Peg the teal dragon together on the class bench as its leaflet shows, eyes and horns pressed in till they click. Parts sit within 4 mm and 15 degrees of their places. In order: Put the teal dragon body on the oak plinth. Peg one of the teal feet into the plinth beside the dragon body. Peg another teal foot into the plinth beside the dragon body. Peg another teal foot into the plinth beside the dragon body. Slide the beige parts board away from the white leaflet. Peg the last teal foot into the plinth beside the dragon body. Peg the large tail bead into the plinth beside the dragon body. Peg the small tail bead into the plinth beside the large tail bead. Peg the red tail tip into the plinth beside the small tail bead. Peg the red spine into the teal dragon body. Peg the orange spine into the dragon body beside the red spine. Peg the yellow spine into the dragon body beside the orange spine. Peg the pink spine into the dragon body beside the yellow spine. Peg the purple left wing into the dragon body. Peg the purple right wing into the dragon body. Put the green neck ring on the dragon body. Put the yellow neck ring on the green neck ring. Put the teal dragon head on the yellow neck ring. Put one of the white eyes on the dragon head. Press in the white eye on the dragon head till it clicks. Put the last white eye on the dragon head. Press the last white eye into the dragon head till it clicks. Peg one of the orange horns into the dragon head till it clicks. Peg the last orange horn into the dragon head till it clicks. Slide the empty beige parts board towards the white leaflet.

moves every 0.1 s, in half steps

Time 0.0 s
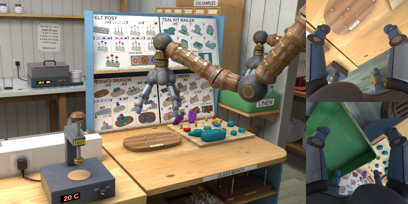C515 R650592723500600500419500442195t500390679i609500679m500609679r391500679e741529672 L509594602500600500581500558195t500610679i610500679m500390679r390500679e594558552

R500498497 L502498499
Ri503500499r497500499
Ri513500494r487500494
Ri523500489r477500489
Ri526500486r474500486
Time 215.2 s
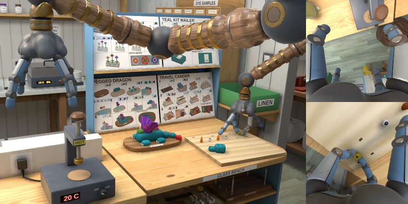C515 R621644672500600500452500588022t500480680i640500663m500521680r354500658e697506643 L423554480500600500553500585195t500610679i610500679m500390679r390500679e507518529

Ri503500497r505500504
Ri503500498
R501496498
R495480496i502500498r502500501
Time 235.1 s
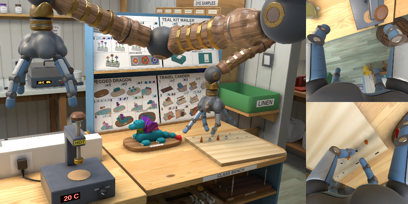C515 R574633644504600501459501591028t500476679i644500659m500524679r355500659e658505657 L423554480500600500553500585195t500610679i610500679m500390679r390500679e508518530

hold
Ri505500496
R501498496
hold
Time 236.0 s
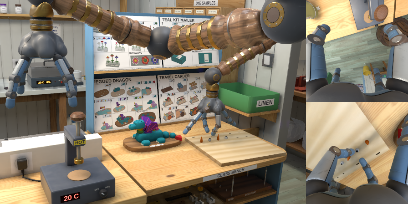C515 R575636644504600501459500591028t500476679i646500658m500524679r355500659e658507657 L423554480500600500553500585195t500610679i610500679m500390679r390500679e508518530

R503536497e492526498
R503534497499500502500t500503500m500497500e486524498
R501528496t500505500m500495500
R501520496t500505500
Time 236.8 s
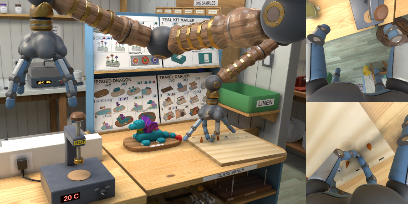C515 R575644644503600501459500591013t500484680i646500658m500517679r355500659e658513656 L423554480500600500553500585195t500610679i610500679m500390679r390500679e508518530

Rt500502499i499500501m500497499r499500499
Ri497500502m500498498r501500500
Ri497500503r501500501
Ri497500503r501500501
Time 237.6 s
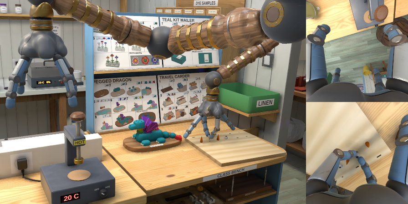C515 R574638644503600501459500591013t500484679i641500662m500517679r358500661e659510656 L423554480500600500553500585195t500610679i610500679m500390679r390500679e508518530

R452438485i499500501e457470510
R430438483501498498500i498500501e429468512
R416440480i499500500
R412440479501498498500
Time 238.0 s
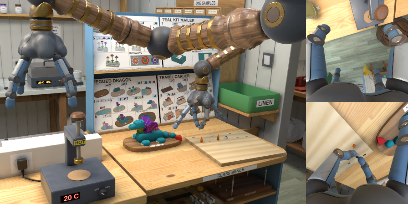C515 R558625641503600501458500591013t500484679i639500663m500517679r358500661e647503658 L423554480500600500553500585195t500610679i610500679m500390679r390500679e508518529

R416440480501498498500i501500500
R418442481501498498500
R417444478501496498500e418482495
R408452478i501500499e411486491
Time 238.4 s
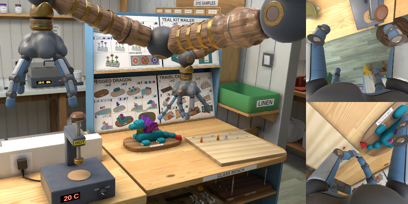C515 R542614637505600502456501590013t500484679i640500663m500517679r358500661e630499658 L423554480500600500553500585195t500610679i610500679m500390679r390500679e508517530

R403464476502498501500e404494487
R401480476502498501500e403508481
R398490477503496499500e401516474
R398494477e395514467
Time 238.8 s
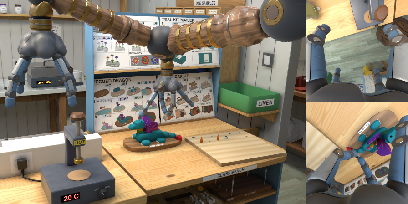C515 R516608632506600503454500589013t500484679i639500664m500517679r358500661e610499654 L423553480500600500553500585195t500610679i610500679m500390679r390500679e508517530

R401502476e401522463
R400498477502498501500e404524458
R403496476502496501500e403518453
R413502477e412520452
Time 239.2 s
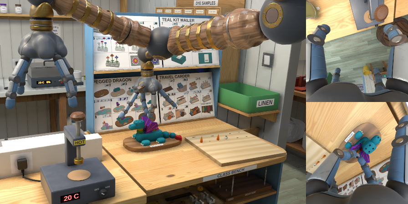C515 R494609628507600503453501588013t500484679i639500664m500517679r358500661e588502645 L423554480500600500553500585195t500610679i610500679m500390679r390500679e508518530

R426502481e428520455
R453508490
R477518493
R492512498
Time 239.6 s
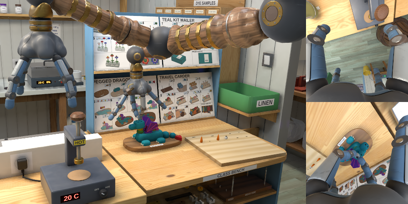C515 R484611625507600503453500588013t500484679i639500664m500517679r358500661e578506638 L423554480500600500553500585195t500610679i610500679m500390679r390500679e508518530

R500502500
hold
hold
hold
hold
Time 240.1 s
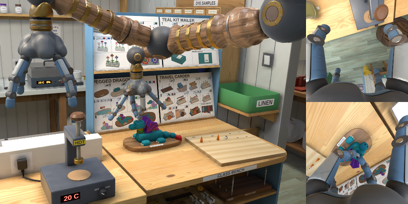C515 R484612626506600504453500588013t500484679i639500664m500517679r358500661e578506638 L423554480500600500553500585195t500610679i610500679m500390679r390500679e508517530

hold
R501504498505496497500
R501510498509494497500
R501510496
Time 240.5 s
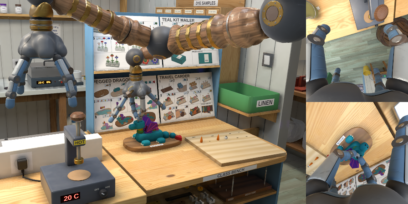C515 R484613626508599508450497587013t500484679i639500664m500517679r358500661e576506637 L423554480500600500553500585195t500610679i610500679m500390679r390500679e508517530

R503506499
R504506499
R504506499
hold
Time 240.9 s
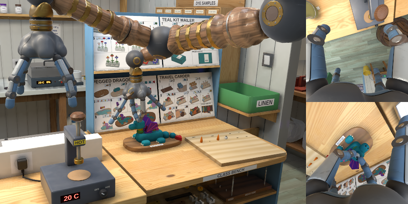C515 R484615626508599508450497587013t500484679i639500664m500517679r358500661e576507637 L423554480500600500553500585195t500610679i610500679m500390679r390500679e508517530

hold
R501498496
hold
hold
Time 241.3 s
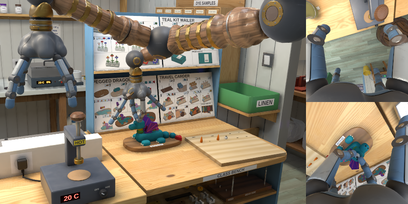C515 R484615626508599508450497587013t500484679i639500664m500517679r358500661e576507637 L423554480500600500553500585195t500610679i610500679m500390679r390500679e508517530

hold
R503502499
R503504499
R503504499
R501500498
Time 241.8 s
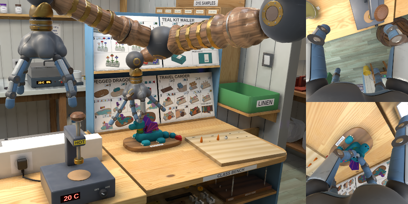C515 R484616626508599508450497587013t500484679i639500664m500517679r358500661e576508637 L423554480500600500553500585195t500610679i610500679m500390679r390500679e508517530

hold
hold
hold
Rt500501500i502500499m500499500
R503500499t500499500i501500500m500500501
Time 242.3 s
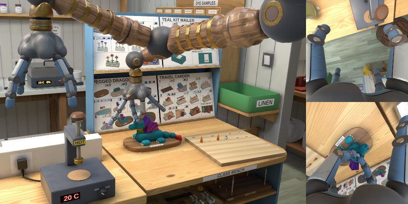C515 R484616626508599508450497587013t500484679i639500664m500517679r358500661e576508636 L423554480500600500553500585195t500610679i610500679m500390679r390500679e508517530

Rm500501500
Rt500498500m500502500
Rt500498500m500503499
R503496499500502500500t500497500m500504500
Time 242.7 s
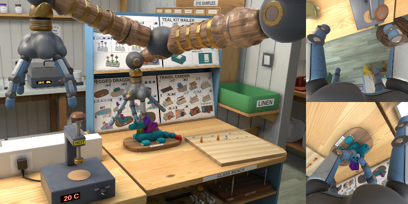C515 R484616626508599508450497587017t500482679i638500665m500518679r358500661e576508636 L423554480500600500553500585195t500610679i610500679m500390679r390500679e508517530

R501484496500510500500i501500499
R501474496499520504500t500498500i504500497r499500499e496490501
R501476498496540507500i506500495r497500498e506494506
R502484501495560511500t500499500i505500496r497500497e514506510
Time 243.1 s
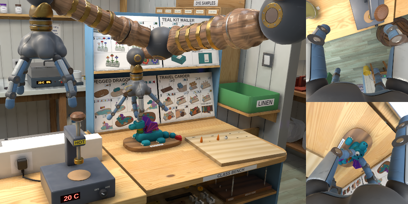C515 R484612626505600504473497596022t500480679i640500663m500521679r357500660e577506638 L423554480500600500553500585195t500610679i610500679m500390679r390500679e508518530

R504488501495566511500i505500495e520508510
R506490502495562511500t500503500i504500496m500497500r497500498e517510512
R504492499496538507500t500505500i504500496m500495500
R503498497t500505500
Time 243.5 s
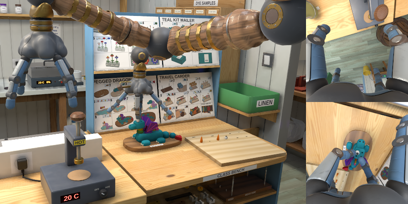C515 R484611626500600500509500600016t500483679i641500662m500518679r354500658e583506642 L423554480500600500553500585195t500610679i610500679m500390679r390500679e508518530

Rt500505500m500494500
R501498498500500500500t500505500m500494500
Rt500505500m500494500
Rt500505500m500494500
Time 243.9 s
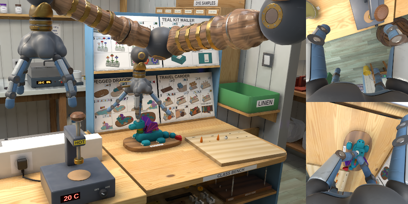C515 R484611626500600500509500600004t500489679i641500662m500512680r355500659e583506642 L423554480500600500553500585195t500610679i610500679m500390679r390500679e508518530

Rt500505500m500494500
Rt500503499m500495498
Rt500510494i502500498m500484491r501500501
Rt500519488i499500501m500473481r505500504
Rt500514492i491500507m500480487r510500508
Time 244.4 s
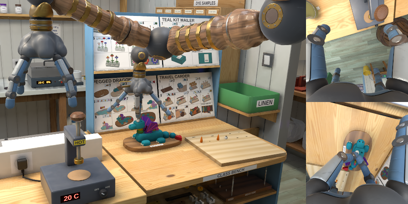C515 R484611626500600500509500600000t500493678i639500663m501507678r358500661e583506642 L423554480500600500553500585195t500610679i610500679m500390679r390500679e508518530

Rt500506497i488500508m500491495
Rt500501499i491500507m500496498r508500506
Ri497500502m500497498r508500506
R503504499i499500500r505500503
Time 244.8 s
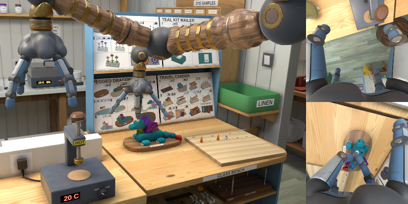C515 R484611626500600500509500600000t500492679i630500670m501508679r368500669e583506642 L423554480500600500553500585195t500610679i610500679m500390679r390500679e508518530

R501510498t500502498i503500498r501500500
R501512496i502500498r497500498
R503512497i500500499r500500499
R503514497i501500499r501500500
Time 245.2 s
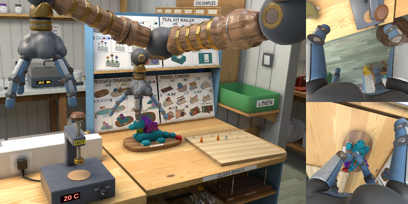C515 R484613626500600500509500600000t500492678i630500669m501507678r369500669e582508641 L423554480500600500553500585195t500610679i610500679m500390679r390500679e508518530

R503514497t500504498m499494497r499500499
R503516499t500505498i504500497r495500497
R503520499i504500498r495500497
Ri504500498m499494497r497500498
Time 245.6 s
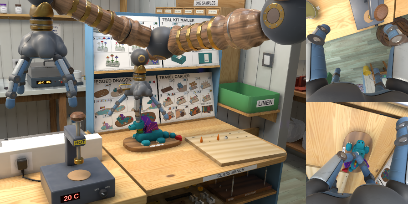C515 R484614626500600500509500600000t500493678i634500667m501506678r365500666e582509641 L423554480500600500553500585195t500610679i610500679m500390679r390500679e508518530

R503516499t500504498m499495497
R503502499t500505498i503500497m499493497r498500499
R503488499e497494497
R503482499i504500496e492488498
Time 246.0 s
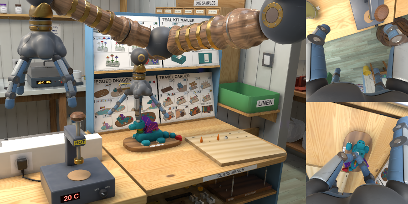C515 R484613626500600500509500600000t500493678i635500667m500507679r362500665e582508641 L423554480500600500553500585195t500610679i610500679m500390679r390500679e508518530

R503480499t500505497m500492495r497500497
Rt500506497i505500496m500490495r497500498
Rt500507496m500489493r498500498
Rt500509496m500488493r498500498
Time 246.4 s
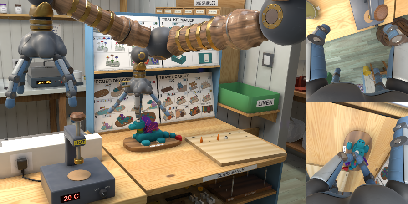C515 R484611626500600500509500600000t500492679i636500666m500507679r361500664e583506642 L423554480500600500553500585195t500610679i610500679m500390679r390500679e508518530

R503498499t500509495i503500497m500486492
R504496499i504500497m500486491r502500502
R515486500t500503496i505500496m500493494r500499500
R528476504500502500500t500491499i505500496m500507498r496500497
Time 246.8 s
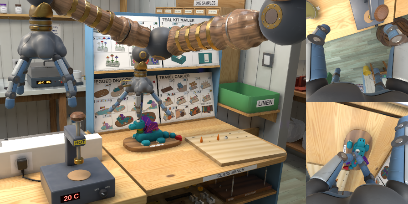C515 R486609627500600500509500600000t500492678i638500664m500507678r361500664e584505642 L423554480500600500553500585195t500610679i610500679m500390679r390500679e508518530

R553480510500506500500t500484500i505500496m500519501r494500495
R575490515500510500500t500484501i505500496m500517501r495500496
R590496521500512500500r495500496e563490532
R595498523501512498500i505500496r497500497e570486530
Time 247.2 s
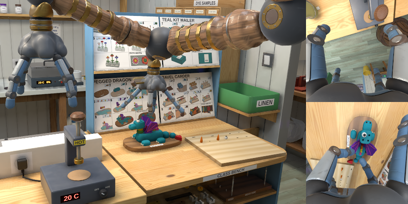C515 R503607631500600501517499599028t500476679i642500661m500524678r357500660e598502650 L423554480500600500553500585195t500610679i610500679m500390679r390500679e508518530

R598498522501512498500i504500496e577492528
R597500519499512497500r497500497e580496525
R598500522499512497500t500501500m500499500r496500496e575492521
R598498522501512498500
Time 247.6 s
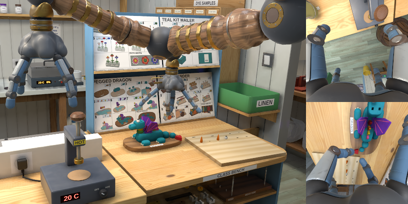C515 R525607636500600501526499597029t500476679i645500658m500524679r357500660e617499656 L423554480500600500553500585195t500610679i610500679m500390679r390500679e508518530

R598498522501512498500
R598498522499514497500
R598500520499514497500e580488506
R597500519501512498500e573486502
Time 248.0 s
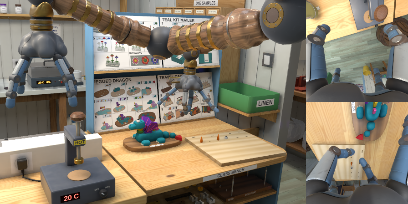C515 R546607642500600501536499593028t500476679i646500657m500524679r357500660e638496659 L423553480500600500553500585195t500610679i610500679m500390679r390500679e508518530

R594506521501512496500e578494499
R596518521499512496500e575502496
R590530521501512498500e571508493
R586542518501512498500e566518491
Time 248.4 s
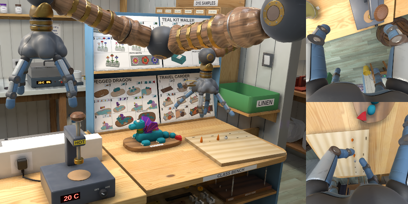C515 R567613647502600501544498590028t500476679i646500657m500524678r357500660e657495658 L423553480500600500553500585195t500610679i610500679m500390679r390500679e508518530

R583548517501512498500e560522489
R583552515501512498500e559526487
R581550517503512499500e555520486
R579552516501512498500e551524484
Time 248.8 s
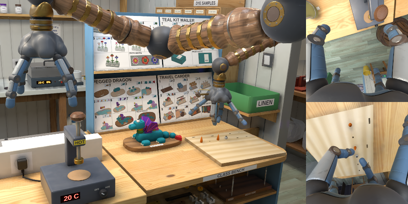C515 R585625651503600501553497585028t500476679i646500657m500524678r357500660e672500654 L423554480500600500553500585195t500610679i610500679m500390679r390500679e508518530

R569546515500512500500e545524484
R557536511502510501500
R544526507503506499500
R530518503501504498500
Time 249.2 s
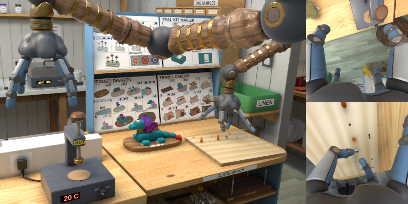C515 R597633654503600501558497581028t500476679i646500657m500524679r357500660e681504651 L423554480500600500553500585195t500610679i610500679m500390679r390500679e507518529

R516510501
hold
hold
hold
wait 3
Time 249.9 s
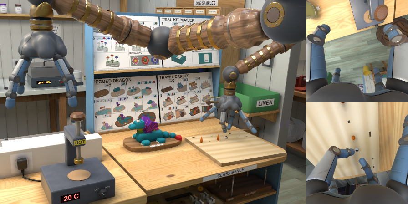C515 R598634654503600501558497581028t500476679i646500657m500524679r357500660e682505650 L423554480500600500553500585195t500610679i610500679m500390679r390500679e507518529

hold
hold
R499498497
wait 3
R501512496
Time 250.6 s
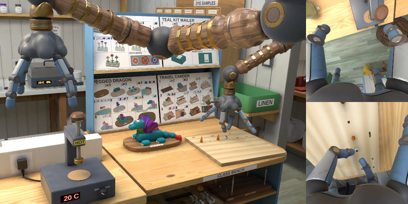C515 R598634654503600501558497581028t500476679i646500657m500524679r357500660e682505650 L423554480500600500553500585195t500610679i610500679m500390679r390500679e508518529

R499528496
R499536496
R501536496t500502500m500498500r497500497e485526502
R503530499t500504500m500496500e489520501
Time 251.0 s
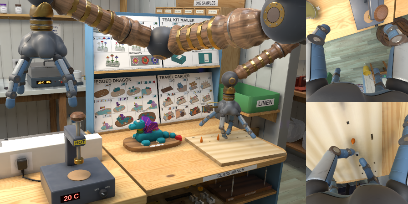C515 R598641654504600501558497581027t500477679i646500657m500523679r357500660e681510650 L423554480500600500553500585195t500610679i610500679m500390679r390500679e508518529

R501520498t500504500m500496500e492520500
R501510496t500504500m500495500e498512499
Rt500504500m500495500e495500503
R503500499502502501500t500504500m500495500
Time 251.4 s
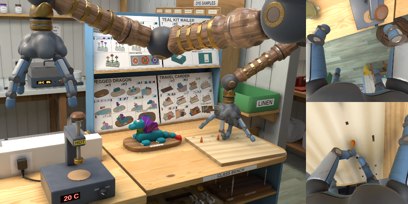C515 R598644654503600501558497581017t500482678i646500657m500518679r358500661e680512650 L423554480500600500553500585195t500610679i610500679m500390679r390500679e508518529

Rt500504500m500495500
Rt500504501m500497500
Rt500500499i499500501m500497498r497500497
Ri496500503r498500498
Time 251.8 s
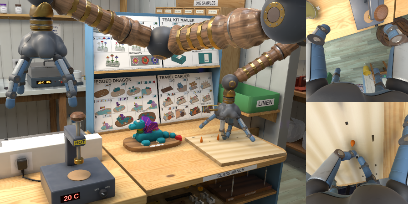C515 R598644654503600502559497581012t500485679i646500658m500517680r358500661e680512650 L423554480500600500553500585195t500610679i610500679m500390679r390500679e508518530

Rt500499499i495500504r499500499
R501496496i495500504m500498499
R501476496
R497454497
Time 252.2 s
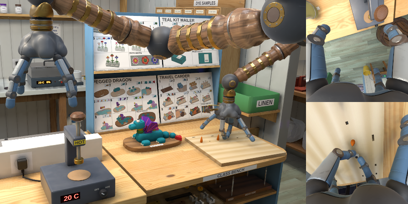C515 R598642654503600502559497581013t500483679i641500662m500516679r360500663e681511650 L423554480500600500553500585195t500610679i610500679m500390679r390500679e508518530

R473440492500498500500t500502499i499500501r498500498e482468511
R446438485i499500501e456468520
R426438481501498498500
R417438478
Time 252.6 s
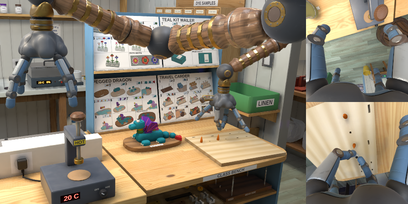C515 R587629652503600502558497581013t500483679i640500663m500516679r362500665e674504653 L423554480500600500553500585195t500610679i610500679m500390679r390500679e508518529

R414438480501498498500
R414440480e421480519
R412442479500498500500e413478517
R410444479500496500500
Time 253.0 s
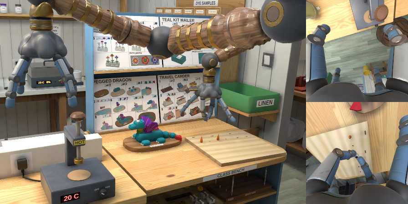C515 R568616648504600502557496582013t500483679i639500663m500516679r362500665e658499657 L423554480500600500553500585195t500610679i610500679m500390679r390500679e508518530

R407454477501496498500
R403468476
R399482475502498501500e393506500
R397492474502498501500
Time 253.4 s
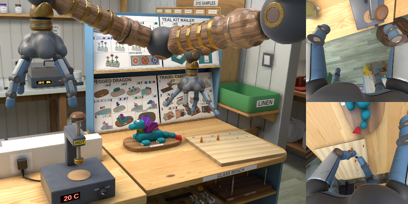C515 R546609643505600503555495583013t500483679i639500663m500516679r362500665e637498659 L423554480500600500553500585195t500610679i610500679m500390679r390500679e508518530

R397496474502498501500
R397498474502498501500e390516483
R397498474502496501500
R397496474502496501500
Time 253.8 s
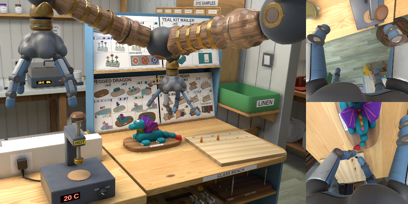C515 R522609638506600503553494584013t500483679i639500663m500516679r362500665e614501655 L423554480500600500553500585195t500610679i610500679m500390679r390500679e508518530

R397498474
R396498476502498501500e397518460
R398498477502498501500e397512454
R401498476502498501500e401516448
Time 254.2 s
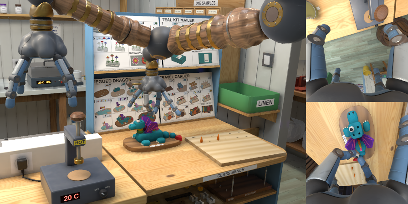C515 R499609634507600504552493585013t500483679i639500663m500516679r362500665e592504647 L423554480500600500553500585195t500610679i610500679m500390679r390500679e508518530

R411500477502498501500e412518448
R424502481e421516450
R449508488503498503500
R473514494
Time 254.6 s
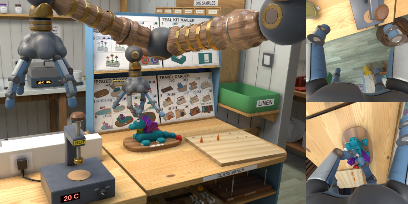C515 R482610630508600504551492586013t500483679i639500663m500516679r362500665e577507637 L423554480500600500553500585195t500610679i610500679m500390679r390500679e508518530

R492510500
hold
hold
hold
